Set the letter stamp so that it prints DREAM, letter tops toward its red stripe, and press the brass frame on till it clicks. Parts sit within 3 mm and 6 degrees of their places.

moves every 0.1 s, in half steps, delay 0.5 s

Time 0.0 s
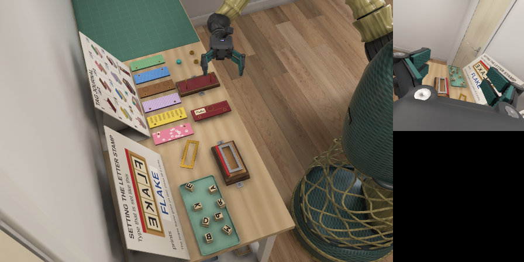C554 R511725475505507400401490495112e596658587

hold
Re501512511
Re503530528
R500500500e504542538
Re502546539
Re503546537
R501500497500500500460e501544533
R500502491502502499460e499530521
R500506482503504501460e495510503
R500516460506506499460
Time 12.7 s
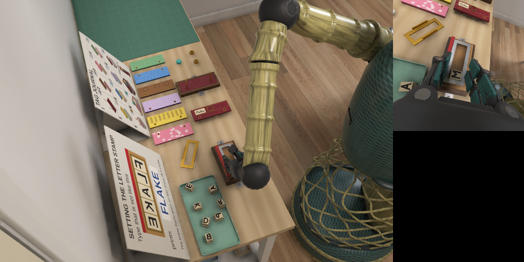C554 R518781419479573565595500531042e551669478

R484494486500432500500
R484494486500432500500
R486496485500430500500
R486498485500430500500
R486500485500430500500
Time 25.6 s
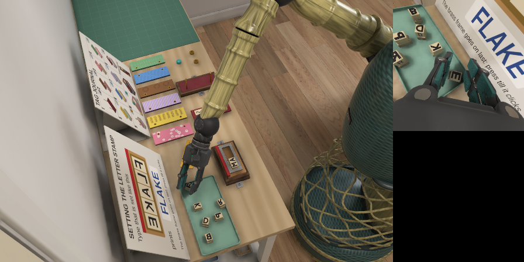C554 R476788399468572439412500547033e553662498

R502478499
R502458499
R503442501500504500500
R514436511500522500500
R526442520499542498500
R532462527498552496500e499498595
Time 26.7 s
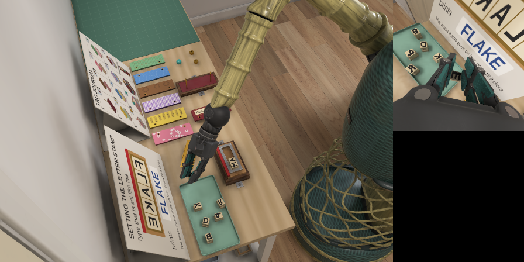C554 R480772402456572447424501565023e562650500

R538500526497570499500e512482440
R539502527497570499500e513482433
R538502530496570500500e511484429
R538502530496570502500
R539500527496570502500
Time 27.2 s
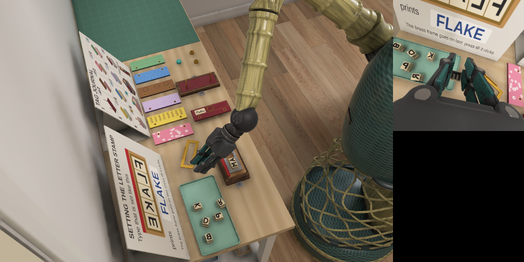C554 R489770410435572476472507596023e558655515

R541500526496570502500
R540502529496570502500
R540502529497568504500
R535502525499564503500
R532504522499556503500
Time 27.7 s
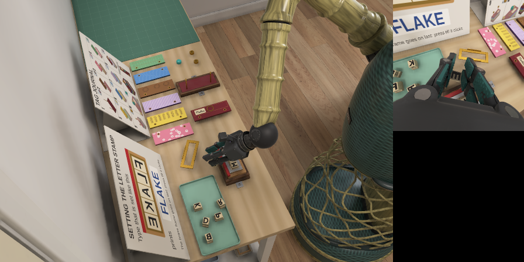C554 R500770419433572517536512592023e561651500

R528506519499548503500
R524508517498538501500
R518510513498526501500
R511514508500512500500
R506512504500504500500
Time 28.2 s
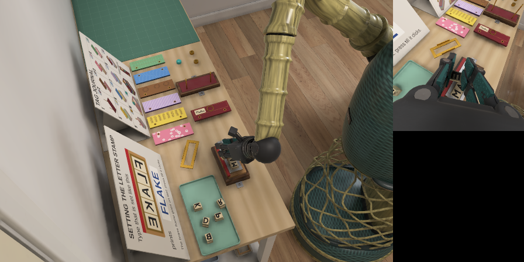C554 R511770426453571552583516554023e562651487

hold
hold
hold
R499502498
R499506498
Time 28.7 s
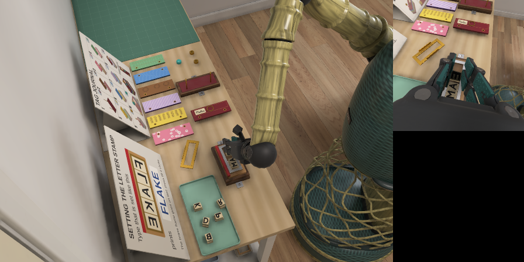C554 R516773430466571562593518531023e561653483

R499510498
R499510498
R500510500
R500510500
R500512500
R500512500
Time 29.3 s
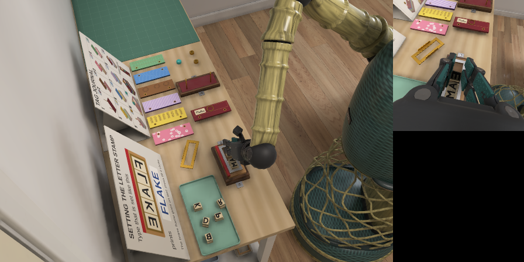C554 R516774430466571562593518531023e560654482

R500510500
R500506500
R503504501
R503504501501500497500
R499506498503500492500
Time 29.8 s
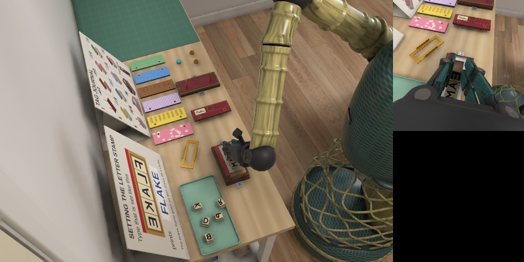C554 R516777430466571562593518531023e559656482

R495506496504500487500
R495508496505500484500
R495506496505500484500
R495506496506500486500
R496506497503500489500
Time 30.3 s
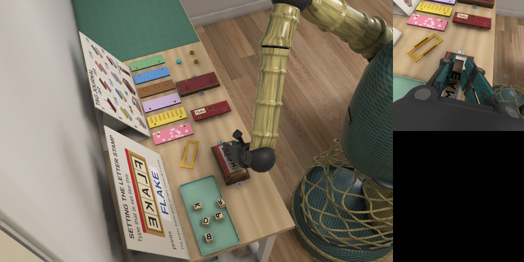C554 R516779430467571562594516531023e559657481

hold
R499502498
hold
hold
R500500500500500500500
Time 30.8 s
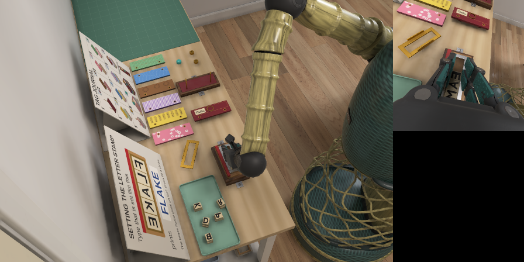C554 R515781429477572566595501531023e555662480

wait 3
R499500498500500500519
hold
R500500500
hold
hold
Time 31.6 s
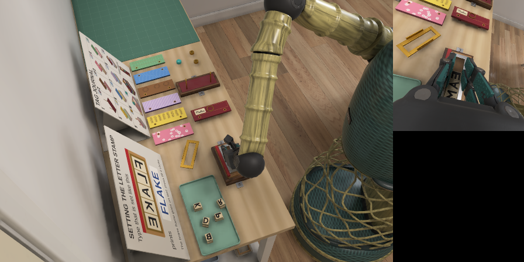C554 R514781429478572566595500531023e554663480

R500492500
R501482497498500501500
R497470486498490501500
R493462472500476500500
R489470456501458502500
R485486445501442502500
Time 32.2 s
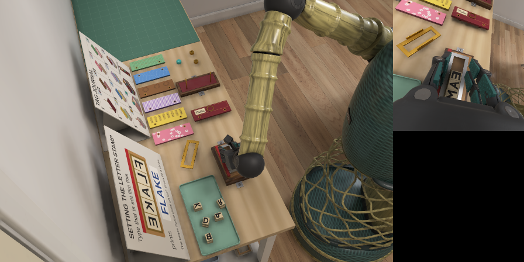C554 R514781429478572566595500531042e554663480

R483496441500432500500
R482500439500430500500
R482502439500430500500
R484502438500428500500
R484504438500428500500
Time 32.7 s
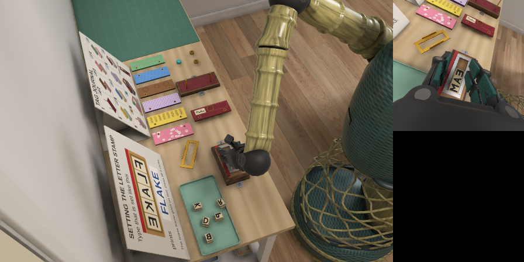C554 R513774423467572560588501548042e558658480

R485504440497430499500
R485508440497430499500
R486514442500432500500
R490520449500440500500
R491526455497448499500
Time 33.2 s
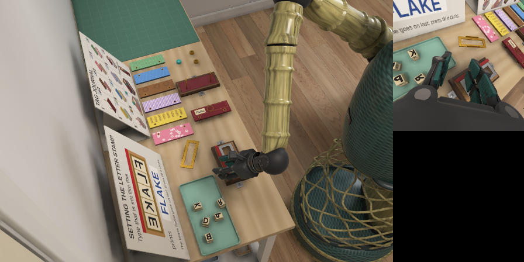C554 R508773406437572529541499591042e559655482

R492532463497456499500
R493532474498466501500
R498526483500480500500
R500518491499490498500
R500510496
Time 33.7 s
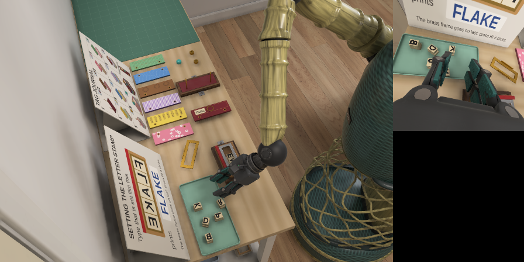C554 R504776390432573487480499598042e555659491

R499504498500498500500
R500500500
hold
R500500500500500500491
R500506500
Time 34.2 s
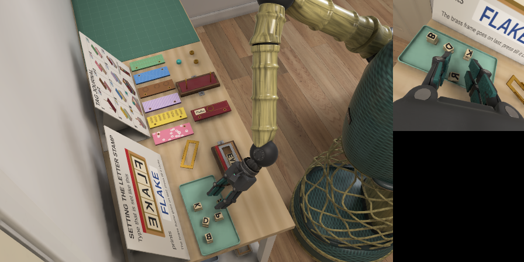C554 R503783384439573469455500589042e550666495

R500510500
R498510501
R498510501
R500512500
R502512499
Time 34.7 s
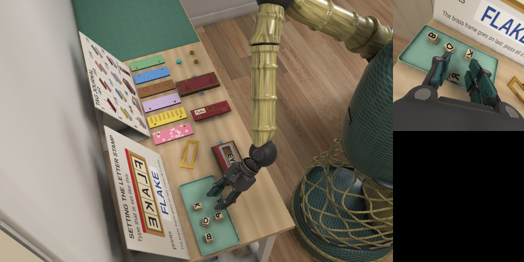C554 R503784383439573469454500589042e550666495

R502510499
R500506500
R500502500
hold
hold
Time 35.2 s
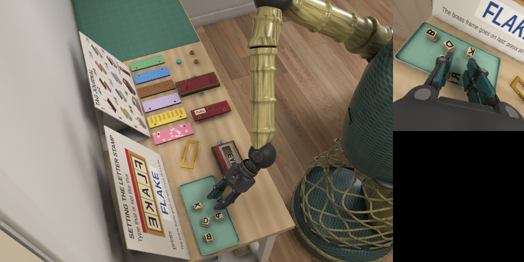C554 R503787384439573469454500589033e549668495

R500500500500502500481
hold
hold
hold
hold
hold
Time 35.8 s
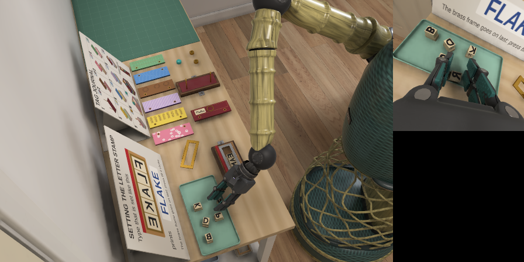C554 R503788384439573469454500589033e548670495

R500490500e506490499
R500478500e511482503
R503460501e517470507
R503444505498502501500e525458510
R505436522497518499500
R508438543496538497500
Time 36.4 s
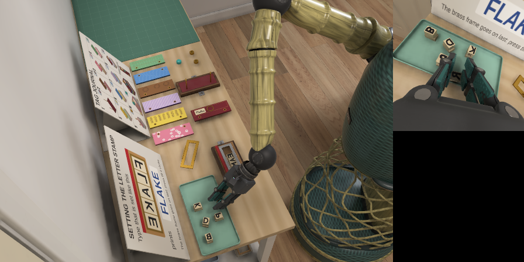C554 R503788384439573469455500589023e548670494

R511458557495554498500
R512480563495564498500
R513496565496570500500e518482469
R513500565496570500500e517484462
R514498567496570500500
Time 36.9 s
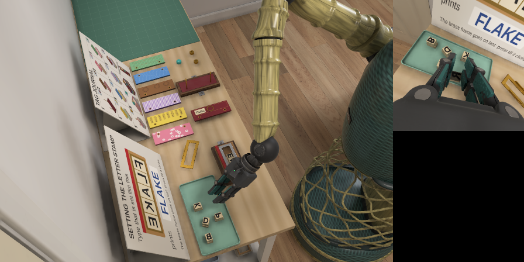C554 R503776386437572472460501592023e553660496

R514500567495570503500
R514502567495570503500
R516500566496570502500
R518500565497568504500
R516500562497566504500
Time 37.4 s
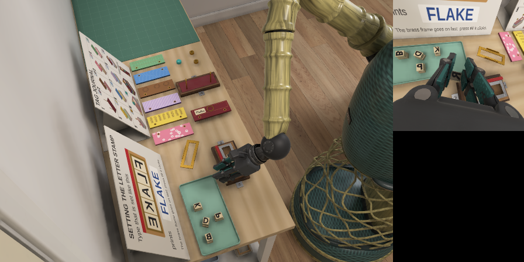C554 R507771403431572506517507598023e559653493

R514500554497560504500
R510502546498550505500
R509508540500538504500
R508510534501530502500
R506510524500518500500
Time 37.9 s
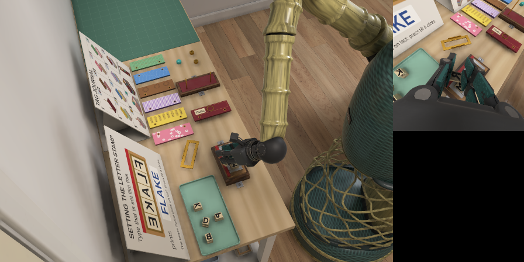C554 R511770421446572543572513568023e560653489

R504510512
R502508504500502500500
hold
hold
hold
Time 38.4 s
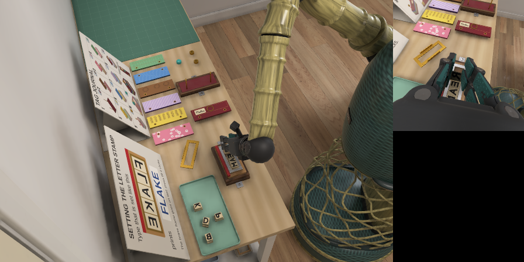C554 R514772433466572561593517532023e559654489

hold
R501504497
R501508497
R500510500
R500510500
R500512500
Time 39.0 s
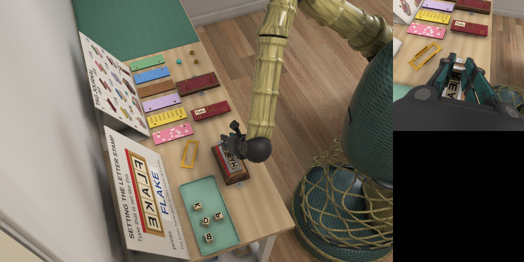C554 R514773435468572562594517529023e558655489

R500512500
R500510500
R500508500
R502508499
R503506501
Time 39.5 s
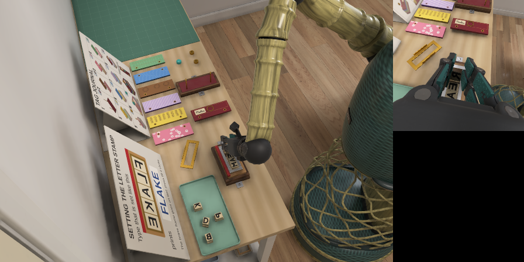C554 R514775435468572562594517529023e558656488

R503506501501498497500
R499504498503498492500
R496506497504500487500
R495508496505500484500
R495508496505500484500
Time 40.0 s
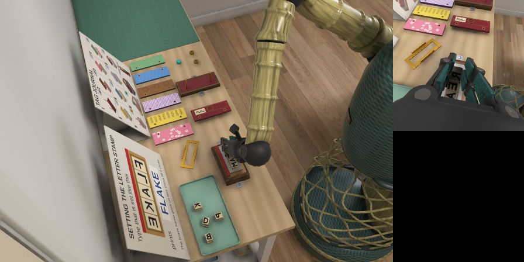C554 R514778435468572562594517529023e557658487

R495506496504500487500
R495506496503500489500
hold
R499502498
hold
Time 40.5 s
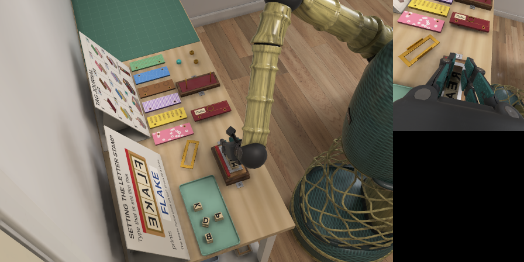C554 R514780434474573564595508530023e554661487

hold
R500500500500500500500
hold
hold
hold
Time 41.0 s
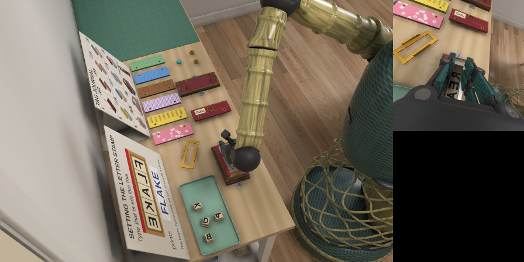C554 R513781434480573566595499530023e552664486

R500500500500500500519
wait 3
R500498500
R501492497
R499480494499500503500
R493464481499496503500
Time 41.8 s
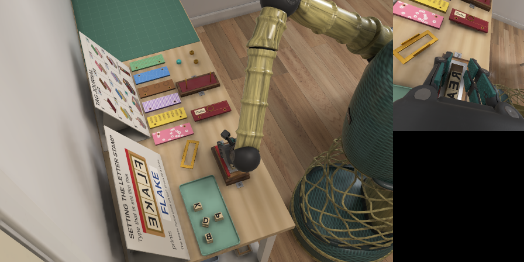C554 R513781434480573566595499530042e552664486

R486460460500486500500
R474474423500468500500
R462490396500452500500
R457500385500444500500
R457504385501442502500
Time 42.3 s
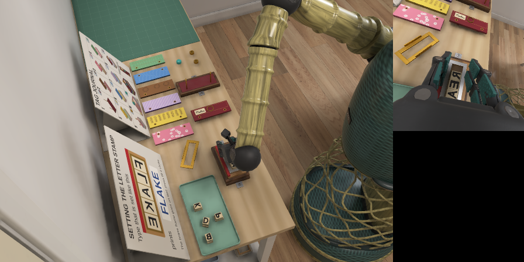C554 R512778433479573566595500530042e553663486

R459504384499442503500
R460504383498444501500e478544480
R461506389498446501500e469554491
R461514401498448501500e478544484
R469524413499456503500e478548487
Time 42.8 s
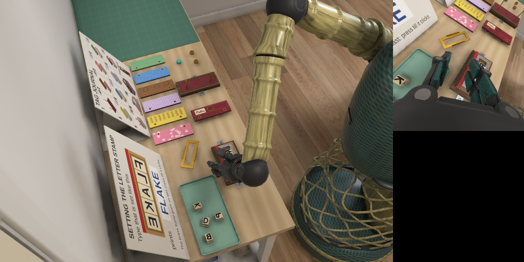C554 R502773405454573551574499567042e555664473

R478532430499466503500e468562499
R483536453498474501500e473552500
R486532469498482501500e485534497
R494522480498490501500e488528499
R499514489e488524506
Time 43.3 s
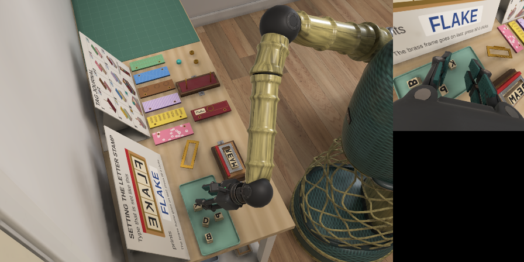C554 R493776376436573525535499594042e550677467

R497506499e492514506
hold
hold
hold
R500502500500500500494
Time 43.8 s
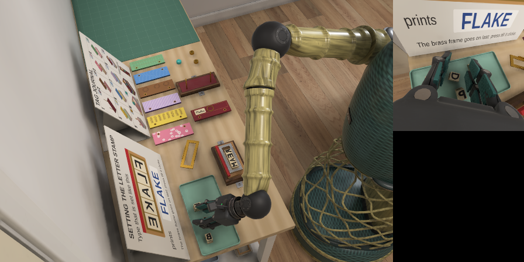C554 R490783368433573515522500598042e545686466

R501506502
R501510502
R501510502
R500510500
R500510500
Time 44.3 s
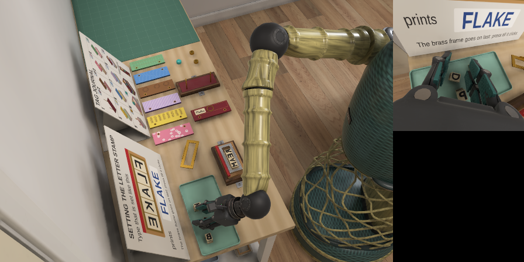C554 R489784368433573515522500598042e544688467

R500512500e493514504
R500512500e490520507
R500508500e492516506
Re497506504
hold
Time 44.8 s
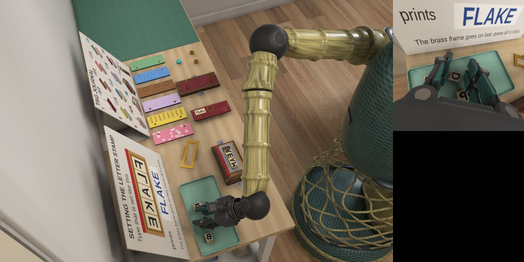C554 R490786368433573515522500598036e544689466

hold
R501500502500500500478
hold
hold
hold
hold
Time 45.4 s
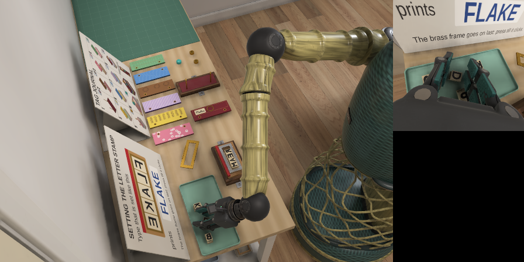C554 R490788368433573515522500598036e542692467

hold
R500492500
R500480500
R502462499
R502446504
R507434523498508501500
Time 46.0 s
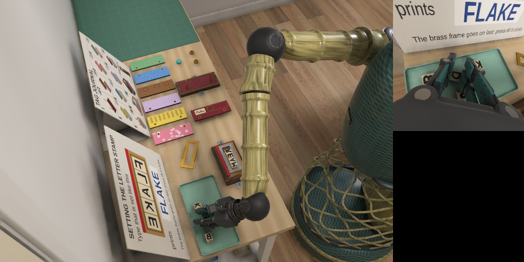C554 R490788369433573515522500598023e542692467

R517432550496518502500
R527452583496534502500
R535480608495548503500
R537496616493552504500
R536500619493554504500
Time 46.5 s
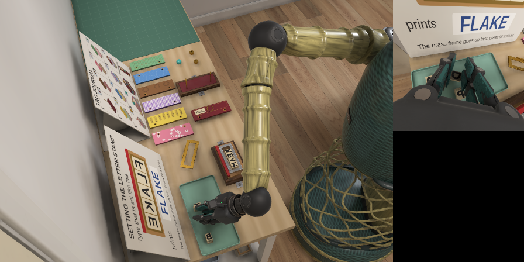C554 R490779369433573515522500597023e543688469

R539500619495556503500
R540500619496556505500
R539500615496552505500
R535500608496550505500
R530502595498544505500
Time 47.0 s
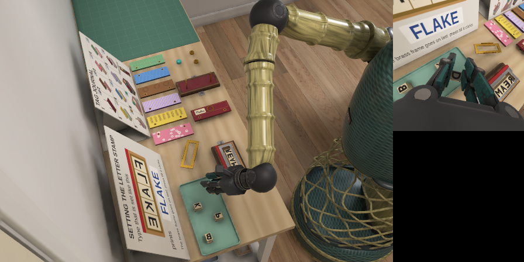C554 R498770395440572534556508583023e545678483

R528504580500538504500e514476531
R523506562499528503500e522462513
R517508547499518503500e517472511
R510510529500510500500
R502512513
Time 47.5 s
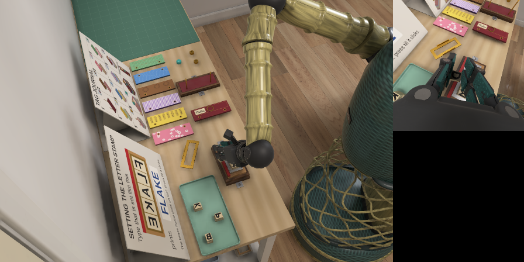C554 R508770426457572555587516547023e545674500

hold
hold
hold
R501500502
hold
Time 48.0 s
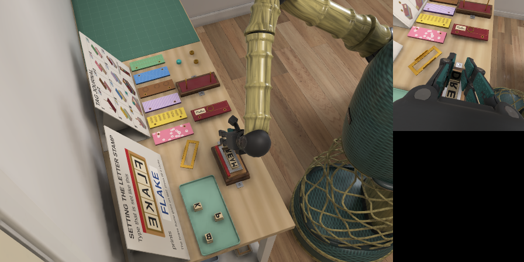C554 R513772439466572561594518531023e549668506

R500504500
R499510498
R499512498
R501510497
R502510499
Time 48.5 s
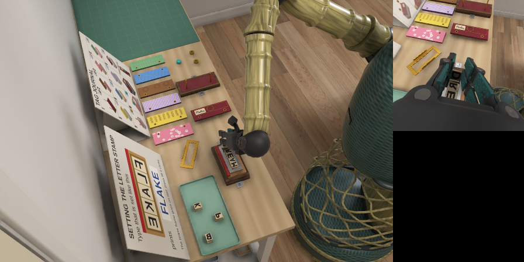C554 R513773439467572561594518530023e548668506

R501510497
R502510495
R503510496
R502510499
R502508499
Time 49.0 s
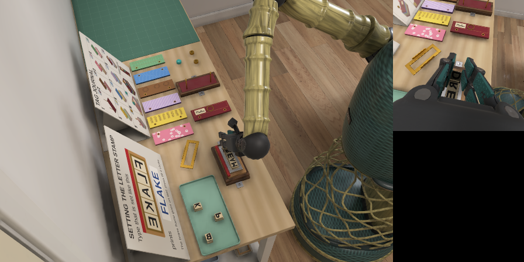C554 R513775439467571561594518530023e548669505

R502504499
R499504498502500495500
R497504499503500487500
R496506497503500485500
R494508496505498484500
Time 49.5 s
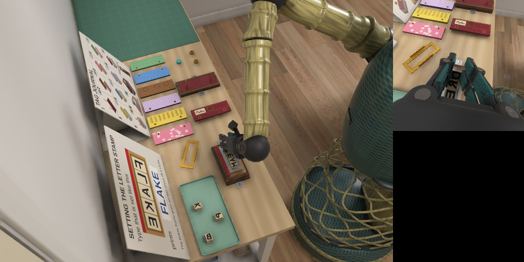C554 R513778439467571562594517530023e547671503

R494508496506498486500
R496506497504500487500
R496504497e500500491
Re507486487
hold
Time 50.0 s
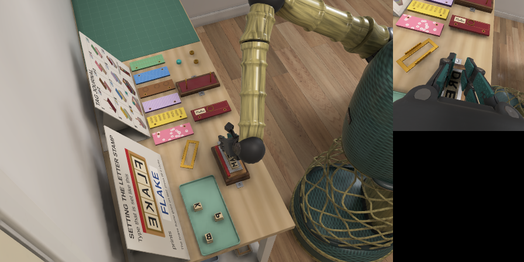C554 R512780439473573563595508531023e545673503

hold
R500500500500500500500
hold
hold
hold
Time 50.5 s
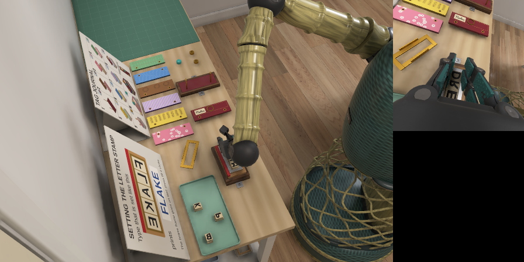C554 R511781438479572565595500531023e545675500

R500500500500500500537
hold
hold
hold
hold
R500492500
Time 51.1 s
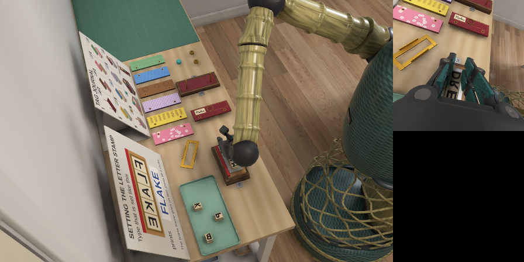C554 R511781438479572566595500531023e545674500

R499484498498498501500
R493472499498490501500
R485464501500480500500
R476470501500462500500
R470484499500444500500
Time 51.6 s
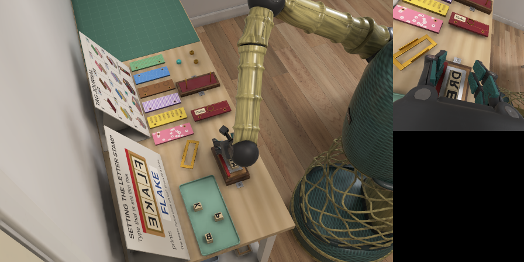C554 R511781438479572566595500531060e545674500

R469494500500436500500
R469496500501434502500
R468498499501432502500
R470500498500432500500
R470502499499434498500
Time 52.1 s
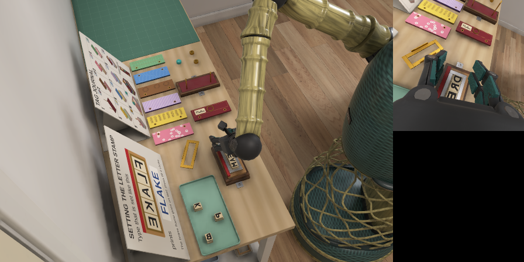C554 R508774438468573561589500546060e548669504

R470502499498434501500
R470502499498432501500
R470502499500432500500
R470502499500432500500
R473504500499432498500
